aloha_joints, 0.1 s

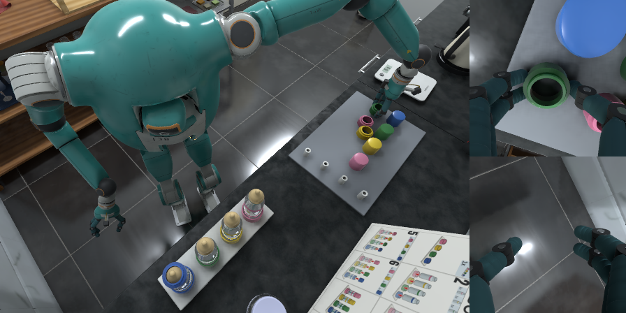R joints -18 24 -21 92 149 45 -36, 148 -386 465, 35 -37 -86, -15 -93 34, 61, tips 0 -39 145, 12 39 146, -12 39 146. L joints 63 110 -102 65 -40 53 -94, 248 759 825, 1 1 -100, 71 -70 0, 44, tips 0 31 145, 12 -31 146, -12 -30 146. Torso joints 440. Base. Camera 598 -35 1536, -46 23 -86, 41 91 3
[1.106, 1.923, -1.777, 1.132, -0.690, 0.931, -1.639, 0.35, 0.000, 0.031, 0.145, 0.012, -0.031, 0.146, -0.012, -0.030, 0.146, -0.316, 0.423, -0.367, 1.607, 2.595, 0.779, -0.635, 0.48, 0.000, -0.039, 0.145, 0.012, 0.039, 0.146, -0.012, 0.039, 0.146, 0.440, 0.000, 0.000, 0.000]

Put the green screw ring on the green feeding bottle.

[1.121, 1.959, -1.747, 1.149, -0.728, 0.969, -1.619, 0.23, 0.000, 0.013, 0.140, 0.012, -0.017, 0.143, -0.012, -0.017, 0.143, -0.317, 0.423, -0.367, 1.606, 2.595, 0.778, -0.635, 0.48, 0.000, -0.039, 0.145, 0.012, 0.039, 0.146, -0.012, 0.039, 0.146, 0.440, 0.000, 0.000, 0.000]
